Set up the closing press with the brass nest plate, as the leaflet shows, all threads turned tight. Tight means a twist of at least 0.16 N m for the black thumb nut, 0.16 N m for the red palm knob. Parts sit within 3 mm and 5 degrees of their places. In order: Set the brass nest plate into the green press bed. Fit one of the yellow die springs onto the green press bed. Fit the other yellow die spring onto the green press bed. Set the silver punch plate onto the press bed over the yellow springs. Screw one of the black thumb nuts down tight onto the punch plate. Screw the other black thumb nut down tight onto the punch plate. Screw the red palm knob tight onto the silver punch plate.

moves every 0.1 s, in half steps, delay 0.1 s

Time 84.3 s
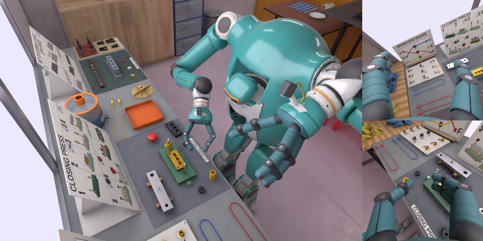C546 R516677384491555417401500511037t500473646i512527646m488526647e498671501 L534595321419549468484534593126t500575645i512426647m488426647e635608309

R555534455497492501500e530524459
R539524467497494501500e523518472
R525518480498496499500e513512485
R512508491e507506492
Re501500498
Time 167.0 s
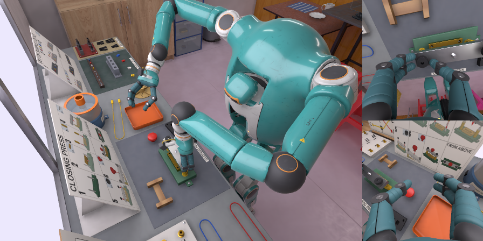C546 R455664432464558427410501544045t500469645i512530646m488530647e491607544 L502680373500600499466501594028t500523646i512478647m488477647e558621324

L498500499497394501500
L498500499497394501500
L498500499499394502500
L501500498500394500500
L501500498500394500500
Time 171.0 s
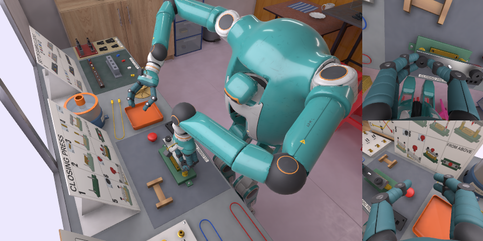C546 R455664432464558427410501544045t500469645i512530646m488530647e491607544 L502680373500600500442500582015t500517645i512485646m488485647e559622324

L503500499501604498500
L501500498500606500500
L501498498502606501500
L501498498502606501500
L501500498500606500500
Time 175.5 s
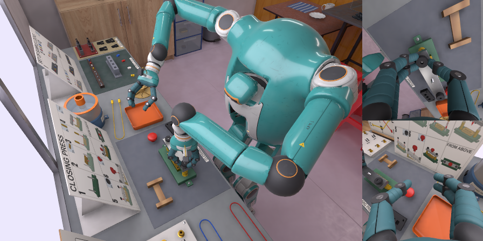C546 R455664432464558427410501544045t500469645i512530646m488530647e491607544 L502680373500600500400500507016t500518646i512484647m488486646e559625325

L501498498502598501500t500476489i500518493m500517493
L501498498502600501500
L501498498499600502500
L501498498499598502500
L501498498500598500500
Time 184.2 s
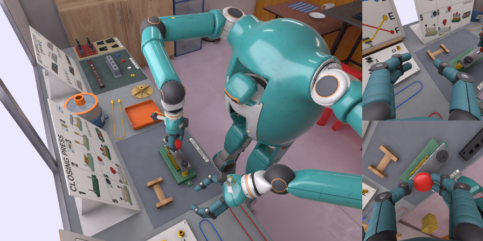C546 R494672387500600500527500596032t500475645i512524647m488524647e476600459 L512664331419557508511501599045t500531646i512469647m488470647e630612307

R498510499
R500512500
R500510500
R500508500
R500508500
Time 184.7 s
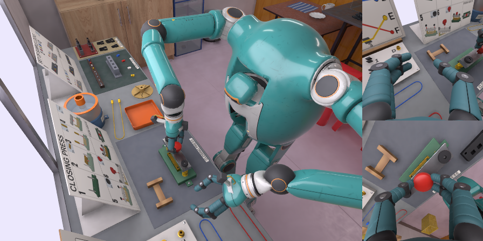C546 R494674387500600501527499596032t500475645i512524647m488524647e476601458 L512664331419557508511501599045t500531646i512469647m488470647e630612307

hold
R500502500
hold
hold
R500502500500524500500
R500502500500550500500
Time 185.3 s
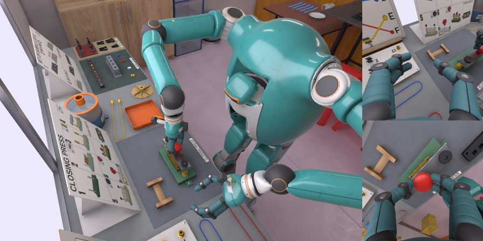C546 R494675387500600501529499596032t500475645i512523646m488524647e476602458 L512664331419557508511501599045t500531646i512469647m488470647e630612307

R502502501502576501500e502494497
R502504501502594501500
R502504501502602501500e501492498
R502504501500604500500
R500504500500606500500
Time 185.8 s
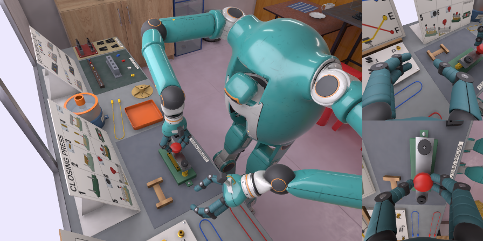C546 R494675387500600501588500548032t500475645i512523646m488524647e476601457 L512664331419557508511501599045t500531646i512469647m488470647e630612307

R501504498502606501500e502492497
R501504498502604501500
R501504498502604501500
R501504498500604500500e501492498
R501504498502604501500
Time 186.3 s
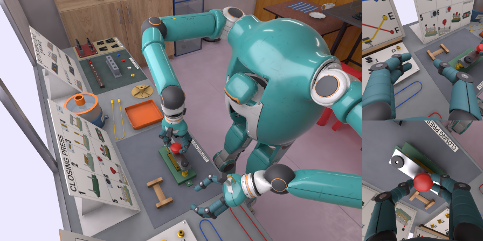C546 R494676387500600501589500455032t500475645i512523646m488524647e476599457 L512664331419557508511501599045t500531646i512469647m488470647e630612307

R501504498502606501500
R500504500502606501500
R500504500501604503500e504490497
R500504500501604503500
R500504500502606501500e505488496
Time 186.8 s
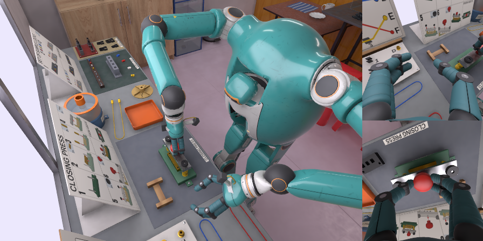C546 R494676387500600501514501401032t500475646i512523646m488524647e477597457 L512664331418557508511501599045t500531646i512469647m488470647e630612307

R500504500500606500500
R500504500502604501500
R500504500502604501500e504490493
R500504500502604501500
R500504500502604501500
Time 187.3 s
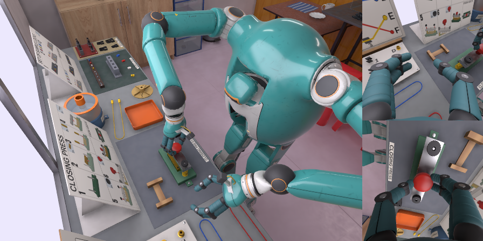C546 R494676387500600500426500433032t500475646i512523646m488524647e478594456 L512664331419557508511501599045t500531646i512469647m488470647e630612307

R499504502502606501500e506488494
R499504502502606501500
R500504500502604501500t500515495i500490497
R499504502503604499500e507486492
R501504503503604499500
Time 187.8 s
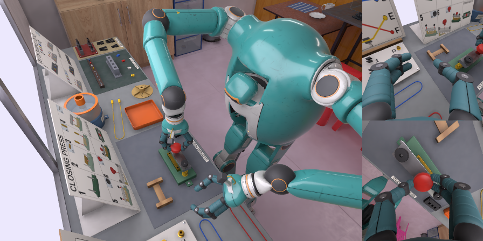C546 R494676387500600500403500522032t500475645i512523646m488524647e479591455 L512664331419557508511501599045t500531646i512469647m488470647e630612307

R501504503502602501500
R501504503502584501500
R501504503502562501500
R501504503502536501500
hold
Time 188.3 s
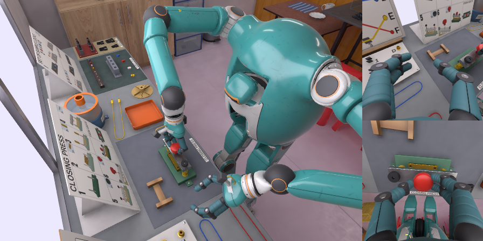C546 R494676386500600501444499583032t500475645i512523646m488524647e480587453 L512664331419557508511501599045t500531646i512469647m488470647e630612307

hold
hold
R500500500500500500500
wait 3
R500502500500492500500t500509497i500494498m500493498
R502504501501484498500t500502500i500499500m500499500
R502504501501480498500t500499500i500501500m500501500
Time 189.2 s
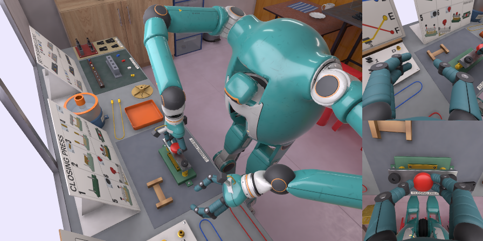C546 R494676386499600501445499583032t500475645i512524646m488524647e481587453 L512664331418557508511501599045t500531646i512469647m488470647e630612307

R502504501501478498500t500497500i500502500m500503500
R502504501500466500500t500496500i500503500m500504500
R500504500500450500500t500495500i500505500m500506500
R500500500498426499500i500505500m500504500
R500500500499404497500e495510504
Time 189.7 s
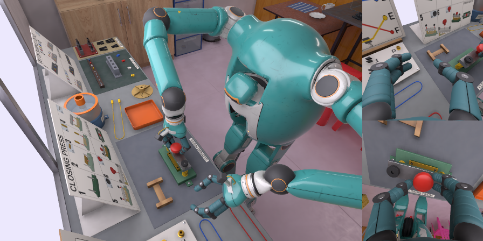C546 R494676387500600501423499564041t500470646i512527646m488529647e480589453 L512664331419557508511501599045t500531646i512469647m488470647e630612307

R500500500499392497500
R500500500498390499500
R499500502498390499500e497510505
R499500502500388500500
R500500500500388500500
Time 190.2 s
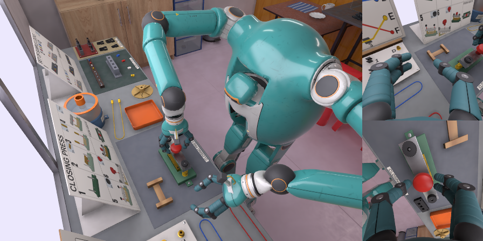C546 R494676387500600501403500474046t500468646i512531647m488531647e478593455 L512664331418557508511501599045t500531646i512469647m488470647e630612307

R502502501499390497500
R500500500499390497500e496508503
R497500501500390500500
R500500500500390500500
R500500500499390497500e498508503
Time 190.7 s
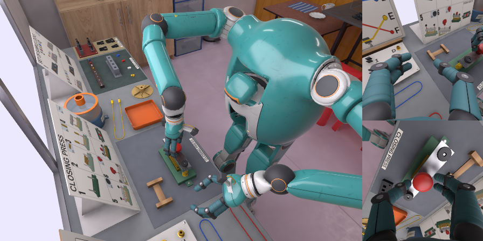C546 R494676387499600501472501404046t500468646i512531647m488531647e478596456 L512664331419557508511501599045t500531646i512469647m488470647e630612307

R500500500499388497500
R498500499498388499500
R500502500498390499500e496508503
R500500500500390500500
R498500499500390500500
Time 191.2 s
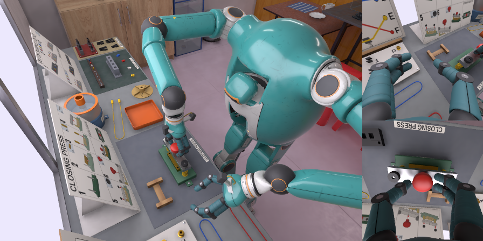C546 R494676387499600500568500427046t500468646i512531647m488531647e477598457 L512664331419557508511501599045t500531646i512469647m488470647e630612307

R498500499498390499500e499508502
R500500500498390499500
R500500500500390500500
R500502500501388498500e500506500
R500500500501388498500
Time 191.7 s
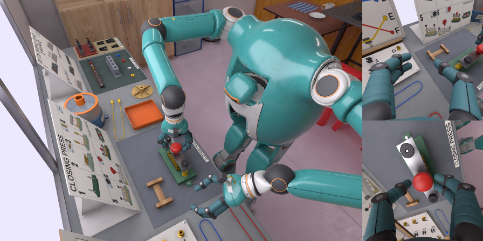C546 R494676387499600500598501519046t500468646i512531647m488531647e476601458 L512664331418557508511501599045t500531646i512469647m488470647e630612307

R501498498498390499500
R501502498498390499500e498506499
R500500500500390500500
R500500500500394500500t500504500i500496500m500495500
R502498501498412499500t500505500i500495500
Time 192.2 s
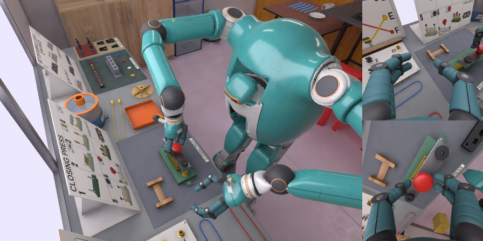C546 R494676387500600501534500594046t500468646i512531647m488531647e476602457 L512665331419557508511501599045t500531646i512469647m488470647e630612307

R502502501498438499500t500505500m500494500
R500500500500468500500t500505500i500495500m500494500
Rt500501500i500495500m500494500e502494497
Ri500495500m500499500
R500500500500500500500t500504499i500499500m500497499
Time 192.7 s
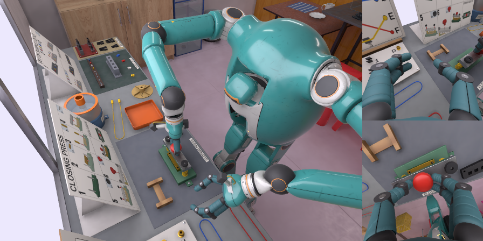C546 R494676387500600501487499599035t500473646i512525647m488525647e476603458 L512664331419557508511501599045t500531646i512469647m488470647e630612307

Rt500510498i500496499m500493498
R501500498500504500500t500513496i500494498m500491497
R501500498500524500500i500493498
R498500499500548500500i500492498m500490498
R498500499500574500500m500490497
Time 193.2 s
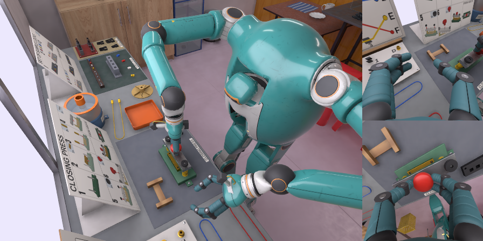C546 R494676387500600501499499600033t500475645i512525647m488525647e476603457 L512664331419557508511501599045t500531646i512469647m488470647e630612307

R500500500502594501500e501492498
R500500500502602501500t500510497
R500500500502604501500
R500500500500604500500e502492501
R500500500500604500500
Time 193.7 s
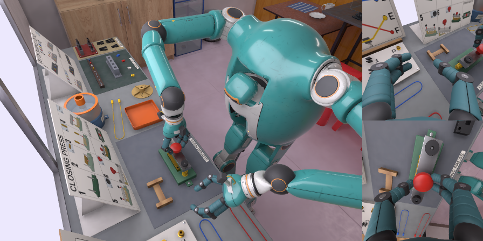C546 R494676387500600501576499565033t500474645i512525647m488524647e476602457 L512664331419557508511501599045t500531646i512469647m488470647e630612307

R500500500502604501500
R500500500502606501500e502492497
R500500500502606501500
R500500500501604503500
R500500500502604501500e501490498
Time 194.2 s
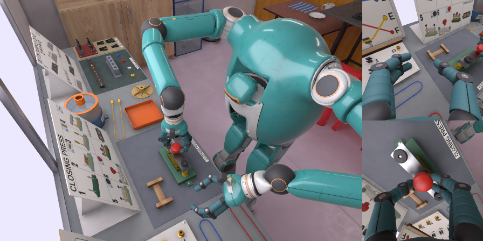C546 R494676387500600500597500474033t500474645i512524647m488524647e477600457 L512664331419557508511501599045t500531646i512469647m488470647e630612307

R500500500502604501500
R500500500502606501500
R500500500501606503500e503490499
R500500500501604503500
R501500498502604501500
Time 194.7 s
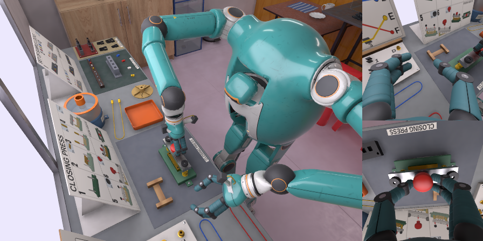C546 R494676387499600500533501406033t500474645i512524647m488524647e477598457 L512664331418557508511501599045t500531646i512469647m488470647e630612307

R501500498500604500500e502488497
R500500500500604500500
R502500501502606501500
R501500498502606501500e506488494
R501500498502604501500
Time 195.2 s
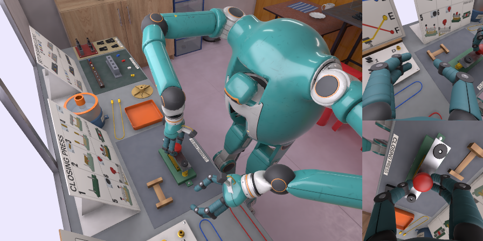C546 R494676387500600501441500419033t500474645i512524646m488524646e477595456 L512664331419557508511501599045t500531646i512469647m488470647e630612307

R501500498502604501500
R502502501502606501500e503488495
R500500500502606501500
R501500498502604501500
R501500498502604501500t500512497i500493498m500492498e507486495
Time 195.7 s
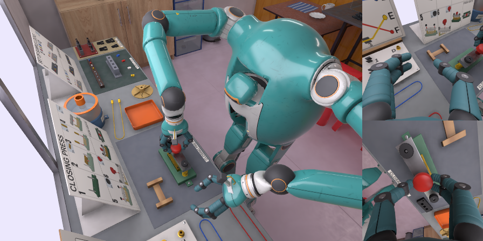C546 R494676387500600501400500503033t500474645i512524646m488524646e479592455 L512664331419557508511501599045t500531646i512469647m488470647e630612307

R500500500500604500500
R500500500500602500500t500509498i500494499m500493499
R500502500502586501500t500503499i500498499m500497499e506486494
R500502500502560501500t500499500i500501500m500501500
R500502500500514500500t500497500i500502500m500502500
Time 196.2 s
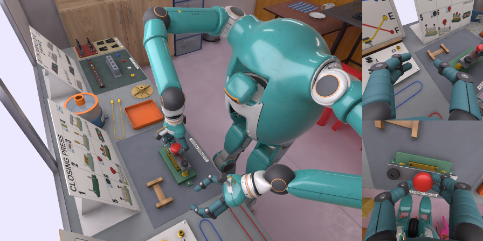C546 R494676386500600501437499578034t500474646i512525646m488525647e480589453 L512664331419557508511501599045t500531646i512469647m488470647e630612307

R500500500500468500500t500496500i500503500m500503500
R500500500500428500500t500495500i500504500m500504500
R500500500498406499500i500505500m500505500
R499500502498396499500t500498500i500503500m500503500e494512506
R500500500498394499500
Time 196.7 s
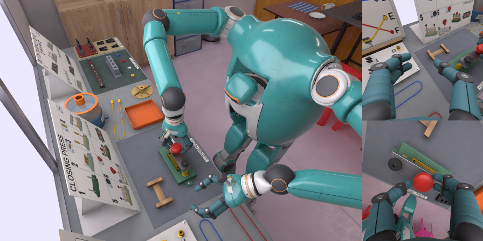C546 R494677387500600501408500538044t500468646i512530647m488530647e479591454 L512664331419557508511501599045t500531646i512469647m488470647e630612307

R500500500498394499500
R500500500499394497500e495510504
R500500500498394499500
R500500500498394499500
R499500502500394500500
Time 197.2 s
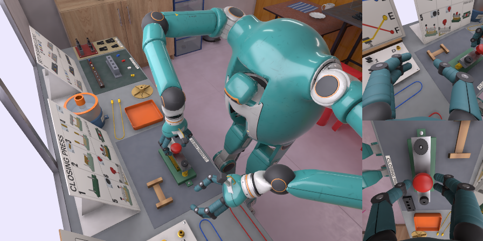C546 R494676387500600500417500444045t500468646i512530647m488530647e478593455 L512664331419557508511501599045t500531646i512469647m488470647e630612307

R499500502500394500500e499506502
R500500500498394499500
R500500500498394499500
R499502502499394497500e496510503
R498500499500394500500
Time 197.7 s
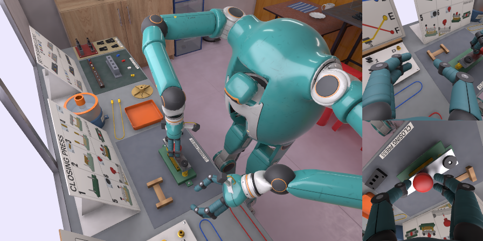C546 R494677387500600500500500400045t500468646i512530647m488530647e477597456 L512664331419557508511501599045t500531646i512469647m488470647e630612307

R498498499500394500500
R500498500498394499500e499508502
R500500500498394499500
R500502500498394499500
R500502500501394498500e500508500
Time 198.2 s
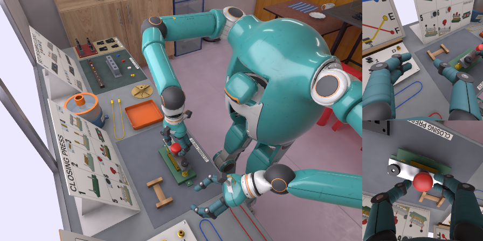C546 R494676387500600500583500445045t500468646i512530647m488530647e477599457 L512664331418557508511501599045t500531646i512469647m488470647e630612307

R499500497498394499500
R501498498498394499500
R500502500500394500500e498504499
R500500500500394500500
R501500498498394499500
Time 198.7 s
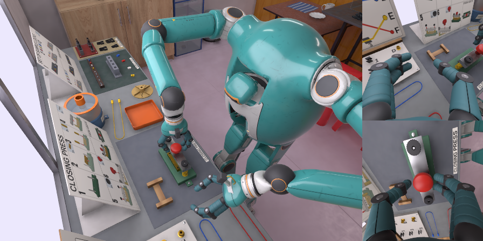C546 R494677387500600501592500538045t500468646i512530647m488530647e476601457 L512664331419557508511501599045t500531646i512469647m488470647e630612307

R500498500498394499500e499504502
R500500500498394499500
R500500500498394499500
R500500500500398500500t500504500i500496500m500495500e501502498
R500500500500416500500t500505500i500495500m500494500
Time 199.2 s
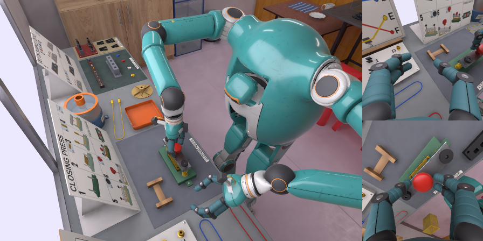C546 R494676387500600500520500598045t500468646i512530647m488530647e476603458 L512664331419557508511501599045t500531646i512469647m488470647e630612307

R501500498500440500500t500505500
R502502501500468500500t500505500i500495500m500494500
R500500500t500505500i500495500m500499500
Rt500500499i500495500
Rt500504499i500498500m500496499
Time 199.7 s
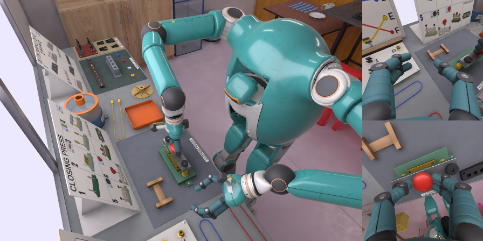C546 R494676387500600501482499598035t500473646i512525647m488525647e476603457 L512664331419557508511501599045t500531646i512469647m488470647e630612307

R500500500500504500500t500510497i500494498m500491498
R501500498500522500500t500513496i500492497m500489497
R501500498500546500500
R501500498500574500500t500513496i500491497m500489497e501494498
R501500498500596500500
R500500500500604500500
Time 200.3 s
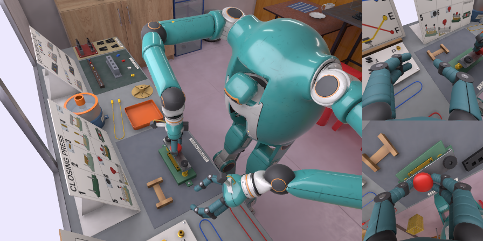C546 R494676387500600501515499599033t500474645i512524646m488524647e476603457 L512664331419557508511501599045t500531646i512469647m488470647e630612307

R500500500502606501500t500514496i500489497m500487496e501492498
R500500500501606503500t500515495
R500500500501606503500t500516495m500486496
R500500500500604500500i500488497e503492499
R500500500500604500500
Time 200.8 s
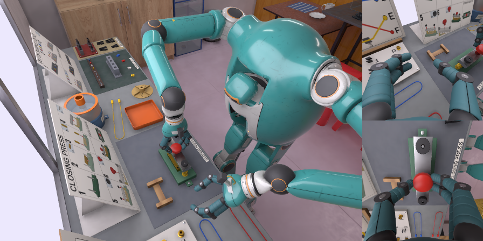C546 R494677387499600500590500543032t500474645i512524646m488524647e476601457 L512664331419557508511501599045t500531646i512469647m488470647e630612307

R500500500502606501500t500517495
R502500501502606501500
R502500501502606501500e502490497
R500500500501606503500
R500500500501606503500
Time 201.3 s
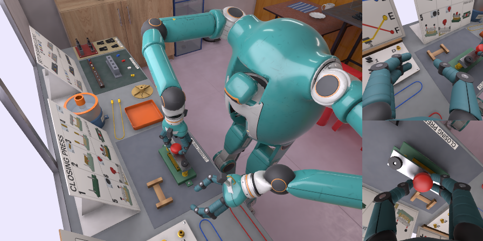C546 R494677387500600500587501450032t500474645i512524646m488524647e477599457 L512664331419557508511501599045t500531646i512469647m488470647e630612307

R502500501502606501500e502490497
R500500500500606500500
R500502500502606501500
R502500501502606501500e503490495
R502500501502606501500
